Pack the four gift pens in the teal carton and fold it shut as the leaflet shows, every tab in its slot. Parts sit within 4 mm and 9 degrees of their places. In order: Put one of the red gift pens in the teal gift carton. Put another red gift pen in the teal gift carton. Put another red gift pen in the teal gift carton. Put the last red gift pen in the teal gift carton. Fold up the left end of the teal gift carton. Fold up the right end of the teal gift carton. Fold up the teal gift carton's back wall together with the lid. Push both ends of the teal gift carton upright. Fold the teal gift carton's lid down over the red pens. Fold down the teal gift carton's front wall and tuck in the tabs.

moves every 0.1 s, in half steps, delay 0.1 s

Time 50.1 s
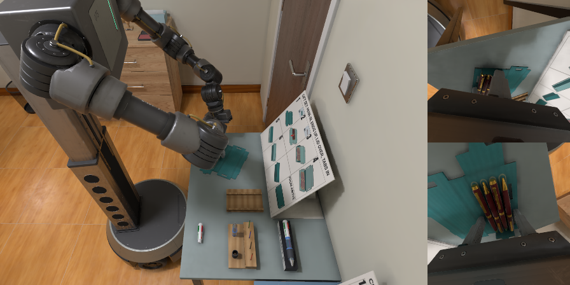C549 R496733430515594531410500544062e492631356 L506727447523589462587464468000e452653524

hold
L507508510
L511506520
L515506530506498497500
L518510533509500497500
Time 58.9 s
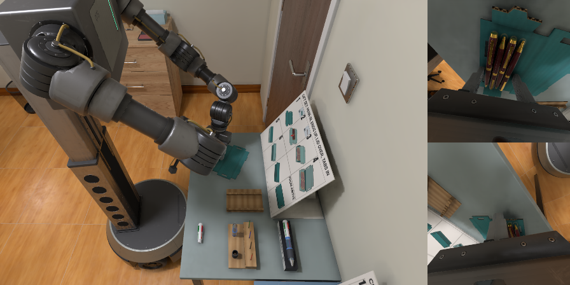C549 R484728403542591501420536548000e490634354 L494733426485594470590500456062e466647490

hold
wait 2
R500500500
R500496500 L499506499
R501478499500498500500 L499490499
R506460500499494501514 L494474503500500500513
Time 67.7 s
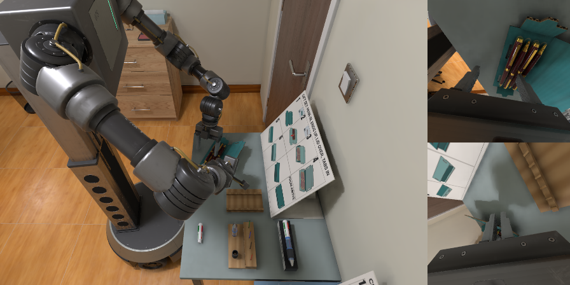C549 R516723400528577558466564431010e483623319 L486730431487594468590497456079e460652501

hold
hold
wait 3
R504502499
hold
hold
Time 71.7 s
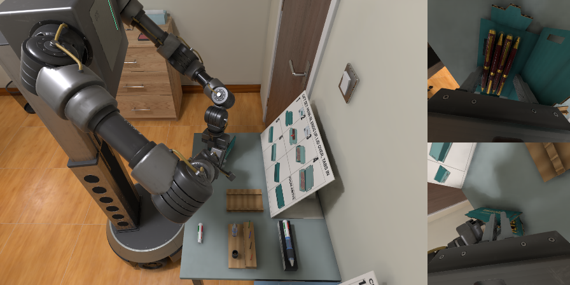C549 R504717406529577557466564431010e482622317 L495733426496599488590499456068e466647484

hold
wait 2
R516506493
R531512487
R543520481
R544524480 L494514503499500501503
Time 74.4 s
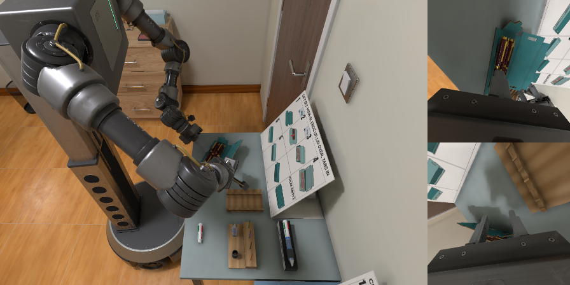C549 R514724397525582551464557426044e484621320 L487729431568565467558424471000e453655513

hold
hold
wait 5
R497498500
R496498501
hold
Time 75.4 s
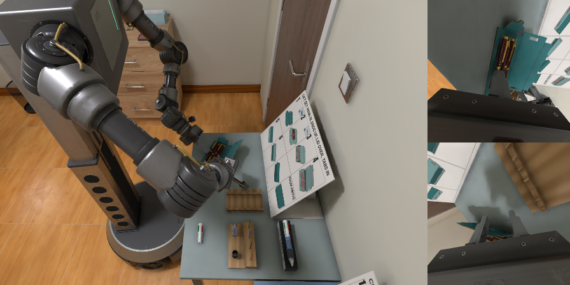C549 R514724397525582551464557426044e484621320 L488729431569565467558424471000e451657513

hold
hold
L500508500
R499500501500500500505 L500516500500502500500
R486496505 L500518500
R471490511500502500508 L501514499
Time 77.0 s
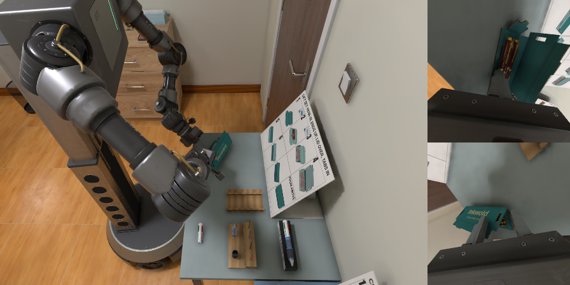C549 R493722407526582551463557427052e481626319 L488732431569563466557423472000e450658512

R469516516
R474518514e497518514
R481518509
R486518505
R490514504
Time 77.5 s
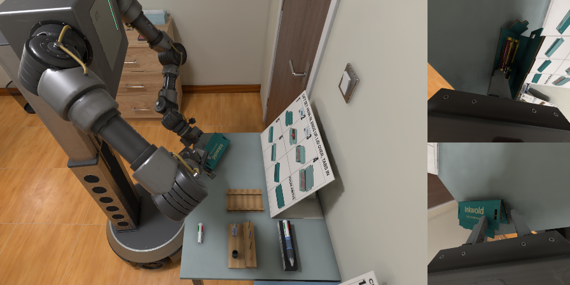C549 R486726410526582551463557427052e479631322 L488732431569563466557423472000e450658512

hold
hold
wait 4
L500502500
L499496499
hold
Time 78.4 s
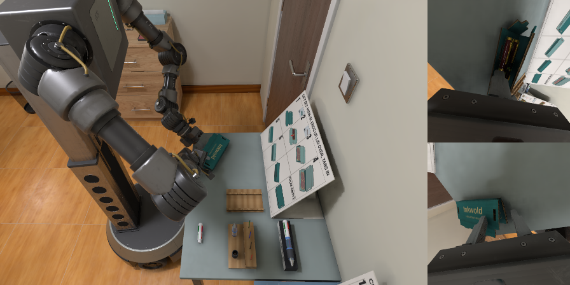C549 R485727411526582551463558427052e478633323 L488732431569564466557423472000e450658512

R500502500 L497496503
L487494515
L478492529501500501500
L490494554504500507500
L514496575507500513500e518464574
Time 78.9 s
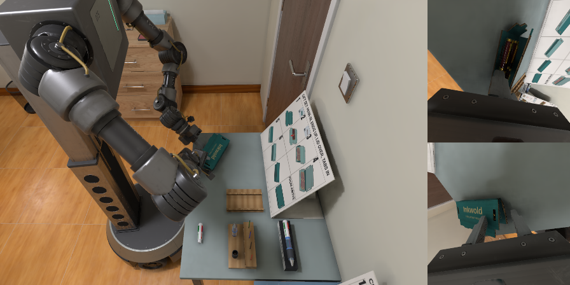C549 R485727411526582551463558427052e478633323 L486730433568565466558424471000e450657515

L536498590508500520500e526448588
L546500592511500523514e525444587
L558498583509500524512e524446571
L568496568508500523540e527450549
L576488527504500518540e535462514
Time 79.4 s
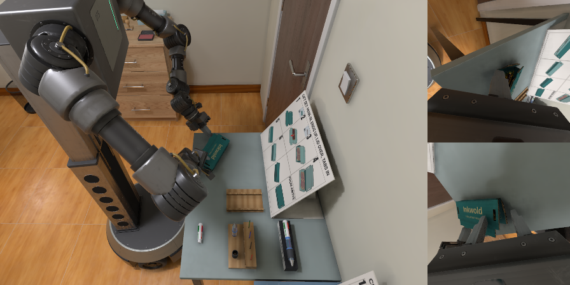C549 R485728411526582551463557427052e478633323 L494730453558576472568436466000e455647534

L575484489498500513540e539478482
L559486469498500507540
L535492475498500504528
L516498485
L507500493
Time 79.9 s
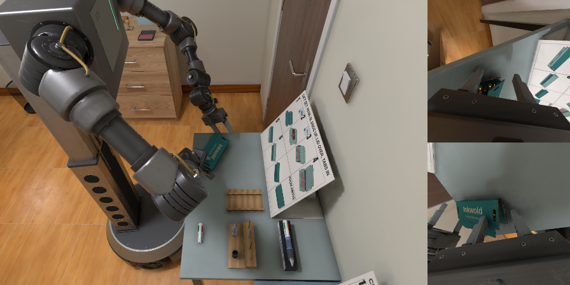C549 R485727411526582552463558427052e478633323 L509727453550582472574443465070e462641532

hold
hold
L500500500
hold
hold
R501500501501500499503
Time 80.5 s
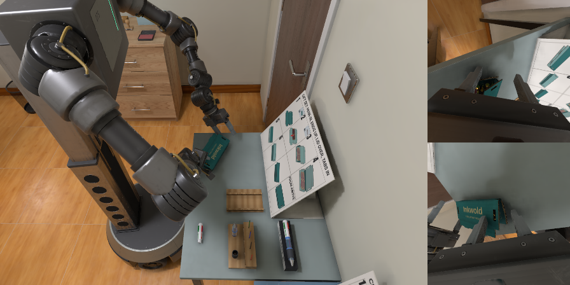C549 R485728411526582551463558427052e478633323 L510727452550582472575443466070e463641531

R503500503506500497495 L499500499
R503500506507500496500 L497500494
R503500506509500495488 L496500493
R501498504509500495500 L496500490
R503498503507500496496 L496500490
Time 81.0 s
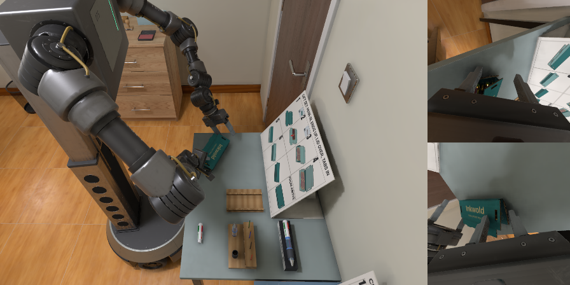C549 R486727412528578556465562430043e477634322 L510727451550582472574443466070e463642530

R503498503507500496500 L496500490
R504500504507500496493 L496500493
R503500506509500495500 L495502491
R503498506509500497497 L495500491
R503498506509500497500 L496500490
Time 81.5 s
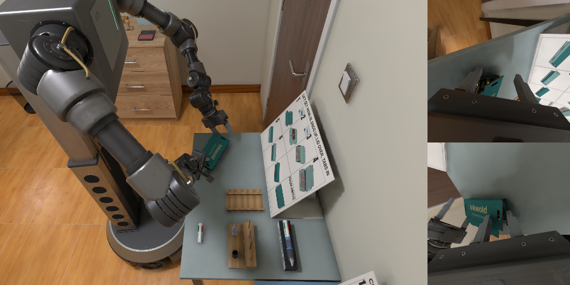C549 R486727412531573561467568434031e474636321 L508727449550582472574443466070e463642529

R503498506507500496500
L499500496
hold
hold
R500500500500500500497
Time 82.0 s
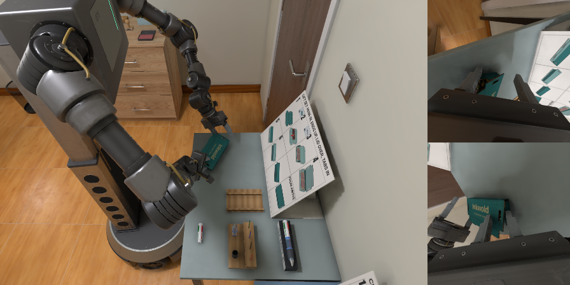C549 R486726413532570563469571437030e473637320 L508727448550582472574443466070e463643528

hold
hold
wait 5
R499502501500500500504
hold
hold
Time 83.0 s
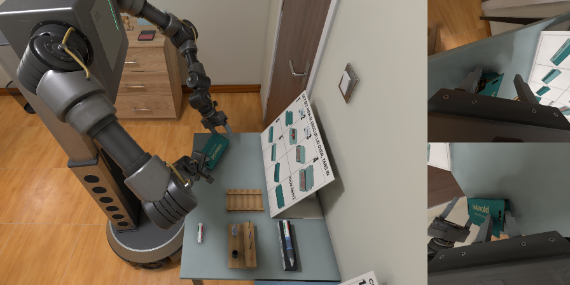C549 R486726413532570564469571437028e472637320 L508727448550582472574443466070e463643528

hold
R501500501500500500494
hold
hold
hold
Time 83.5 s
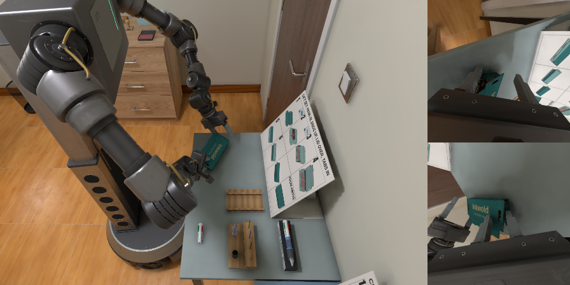C549 R486726413532570564468571437027e472637320 L508727448550582472574443466070e463643528

R500500503 L499500499
R501500504
hold
hold
R501502501500500500504
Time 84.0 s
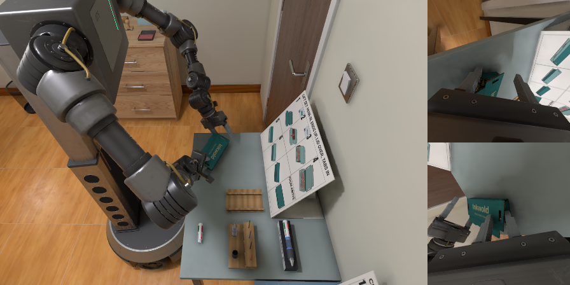C549 R486726413532570563468571437027e472637320 L508727448550582472574443466070e463643528

hold
hold
hold
R499500501500498500496
hold
R500500500500500500496
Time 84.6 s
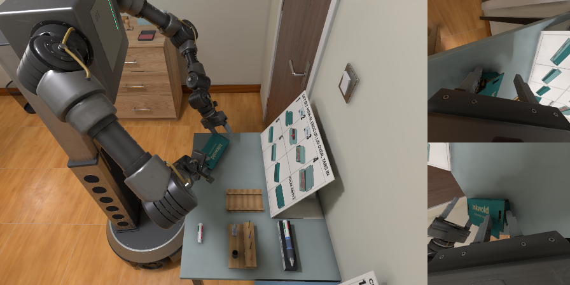C549 R486726413532570564469571437032e473637320 L508727448550582472574443465070e463643528

hold
hold
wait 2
R500500500500500500503
hold
hold
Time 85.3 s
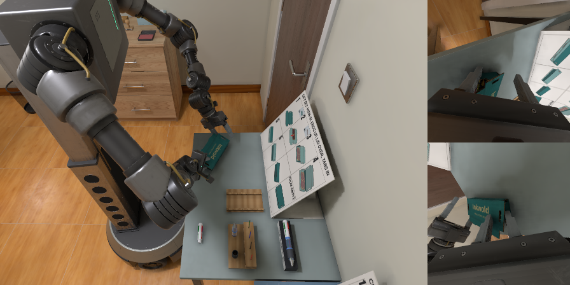C549 R486726413532570564468571437028e473637320 L508727448550582472574443466070e463643528

R500502500500500500496
hold
hold
hold
hold
R497504503
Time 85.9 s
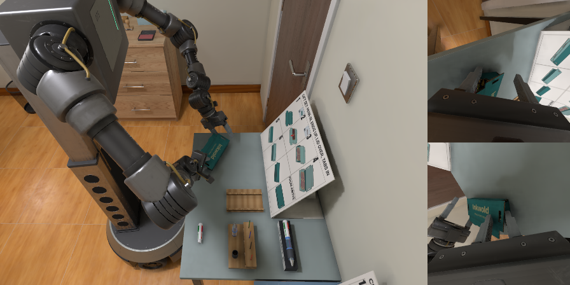C549 R486726413532570564468571437028e472637320 L508727448550582472574443466070e463643528

R496508504
R496512504500500500504
R496512504
R497510503
hold
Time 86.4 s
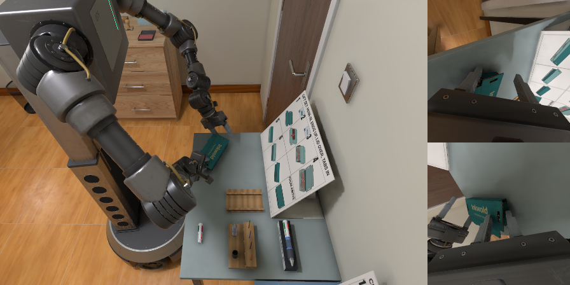C549 R486728414532570564468571438032e472638321 L508727448550582472574443465070e463643528

R500502500500500500496
hold
R500502500500500500494
R501500501
hold
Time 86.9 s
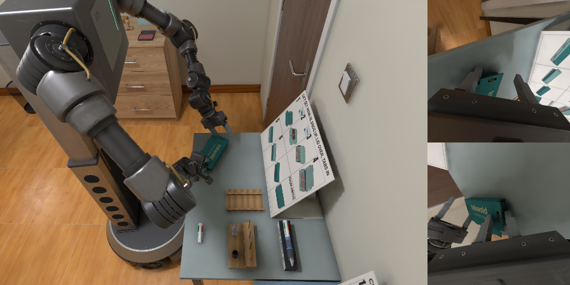C549 R485729414532570564468571438027e471639321 L508727448550582472574443465070e463643528

hold
L496500507500502500500
L490496515
R501500501494500503504 L491482531
R499502501489500505500 L495466535499500501507
R499502501484498507500 L495458521501502513500
R499502501486498508497e527484516 L493462498504502524515
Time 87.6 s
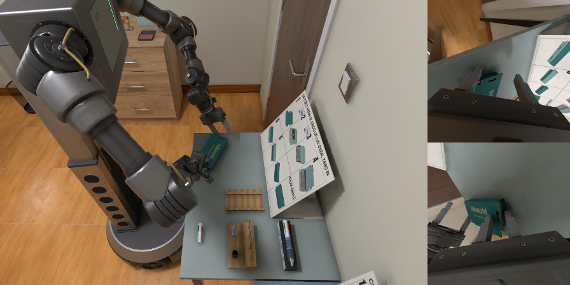C549 R486729414531573561467569435031e473638322 L506724453550582471574443465070e462640534

R499500499486500508500 L493478481506502533500
R502502496486500508500 L492498474509504538509e549480442
R502502496484500507500 L491508473509504541500
R500502497484500507500 L491506473509504544508
R499500499484500507500 L491506473509502544500
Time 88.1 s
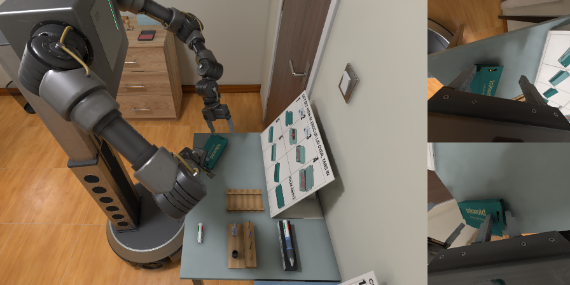C549 R485729413526581552464558427029e479634325 L504720450526593474585466460094e470635526

R499500499487500507500 L488506470509504544505
R499502499493500504500 L481504460509504541500
L473504448509504541500
L460504433509504541500
L454506428508504537500
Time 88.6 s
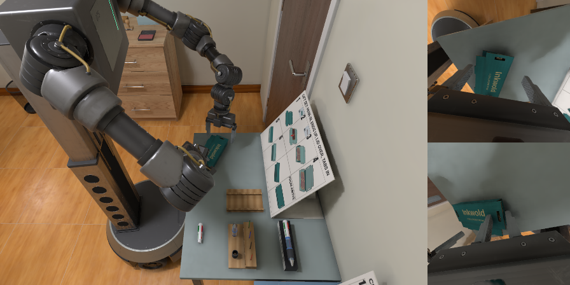C549 R485728413522586545461550423029e482632328 L500721441490598481590501457107e479632503

L463516447507502524500
L479526475
L490524496501500504500
L497514503
L501506501
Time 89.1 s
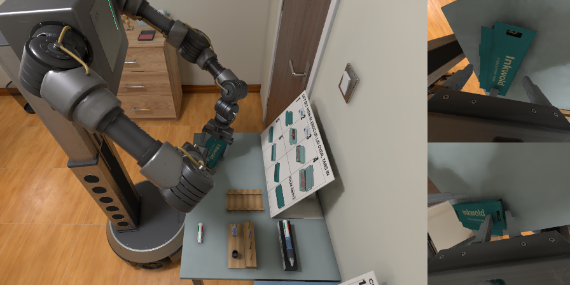C549 R485729413522586545461550423029e482632328 L493725430472595486587519456107e478631481

hold
hold
hold
hold
L499506501499498499500
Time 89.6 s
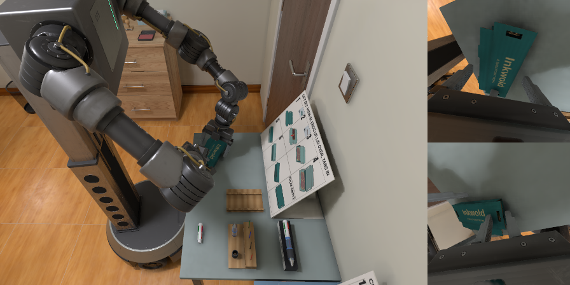C549 R485729413522586545461550423029e482632328 L493726430472595486587519455107e478631480

L497512503499496499496
L497514503500496497500
L497512503500498497500
L496508501499498499500
L499504501
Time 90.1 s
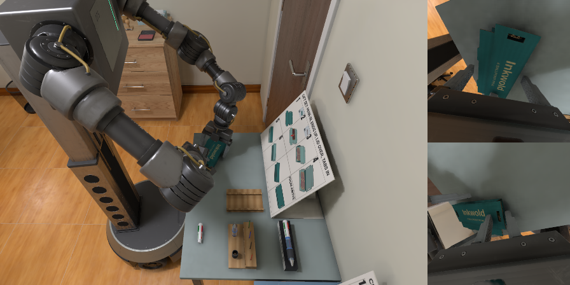C549 R485729413522586545461550423029e482632328 L492729431474595485589518457103e477633482

hold
hold
L500500500
L500500500500500500474
hold
hold
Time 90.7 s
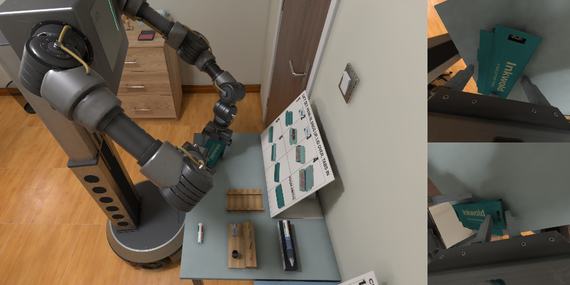C549 R485729413522586545461550423029e482632328 L492729431474595484589518458096e477633483

hold
hold
hold
L500500500500500497490
L500502500497500494490
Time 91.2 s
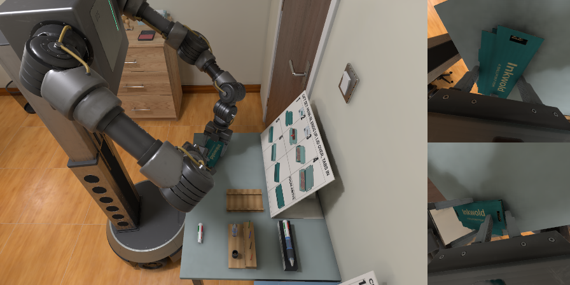C549 R485729413522586545461550423028e482632328 L492729431474595484589517458080e477633483

L500502500496500493490
L500504500496500490500
L500504500496500490500
L500506500496500490500
L500506500496500490500
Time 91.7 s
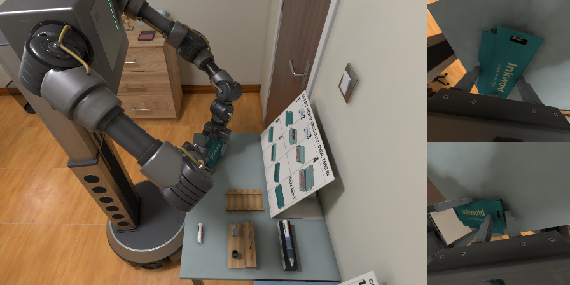C549 R485729413522586545461550423028e482633328 L492729431480596481590510457080e476635489

L501504499496500490500
L501504499496500490500
L501504499496498490500
L503506500496498490500
L503506500496500490500
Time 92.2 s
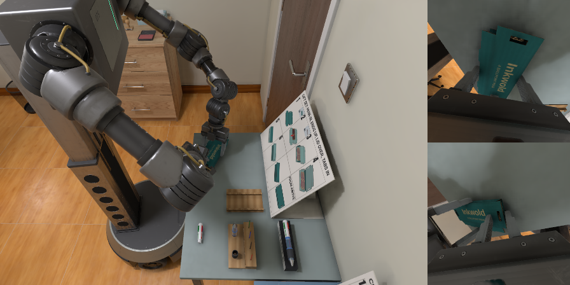C549 R485729413522586545461550423028e482633328 L492730431488597477590501457080e475638495

L503508500496500490500
L504506499496500490500
L506506497496500490500
L510504496497500491490
L510502496499500493500
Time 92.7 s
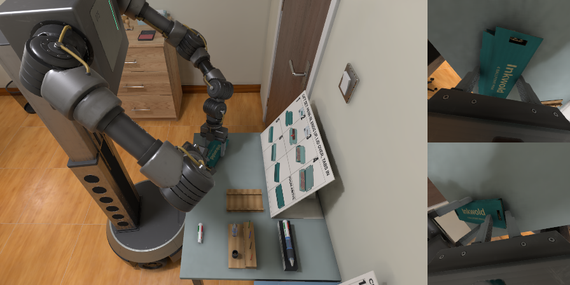C549 R485729413522586545461550423028e482633328 L494731430495596473590493457076e473640500

hold
L501500499499500499490
L500500500500500500490
L500498500500500500490
L499498501500500500490
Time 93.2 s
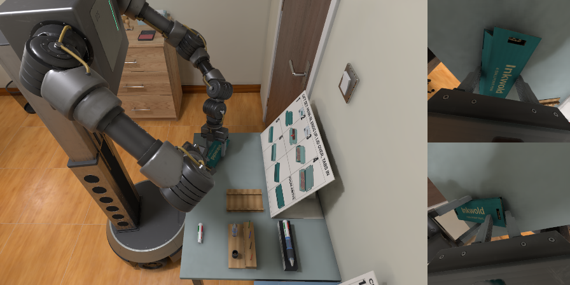C549 R485729413522586545461550423029e482632328 L495732430498596473590490457070e473640500

L497498500500500500490
L497500500501502501490
L497500500
hold
R503504497
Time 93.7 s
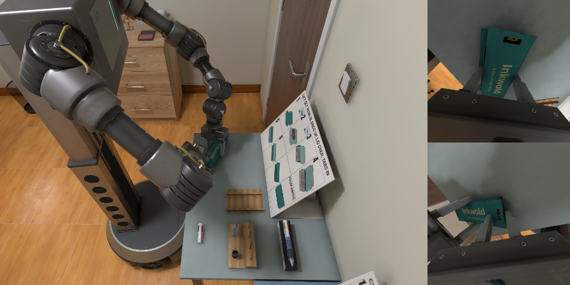C549 R485728413522586546462551423029e482632328 L495732430498596473590490457061e473640500

R503502497
R503498497 L497500500503500506490
R501494499 L497502500504500510500
R493498501497498500500 L497504500505500511500
R486504503 L497506500507500513500
R487506504500496500500 L497508500505500514500
